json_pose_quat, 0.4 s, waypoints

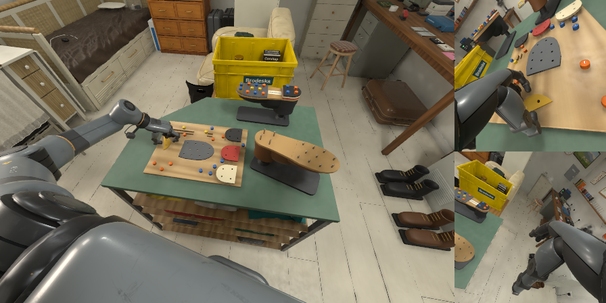R 505 -336 1282, 0 0 -100, 100 0 0, 96, tips 17 -13 122, 29 106 123, 6 107 125, -18 107 121. L 512 473 748, 0 0 -100, -64 77 0, 26, tips 18 -17 107, 27 -76 109, 6 -44 75, -13 -40 67. Base. Head 21 53. Camera 119 26 1365, 57 22 -79, 36 -93 0
{"right": {"position": [0.505, -0.336, 1.282], "rotation": [0.000, -0.707, -0.707, 0.000], "gripper": 0.096, "thumb": [0.017, -0.013, 0.122], "index": [0.029, 0.106, 0.123], "middle": [0.006, 0.107, 0.125], "ring": [-0.018, 0.107, 0.121]}, "left": {"position": [0.512, 0.473, 0.748], "rotation": [0.001, -0.341, 0.940, 0.000], "gripper": 0.026, "thumb": [0.018, -0.017, 0.107], "index": [0.027, -0.076, 0.109], "middle": [0.006, -0.044, 0.075], "ring": [-0.013, -0.040, 0.067]}, "base": [0.000, 0.000, 0.000], "head": [0.369, 0.918]}

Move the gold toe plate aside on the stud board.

{"right": {"position": [0.506, -0.335, 1.282]}, "left": {"position": [0.512, 0.473, 0.746], "rotation": [0.001, -0.348, 0.938, 0.001], "gripper": 0.019, "thumb": [0.018, -0.022, 0.107], "index": [0.027, -0.071, 0.109], "middle": [0.006, -0.044, 0.074]}}
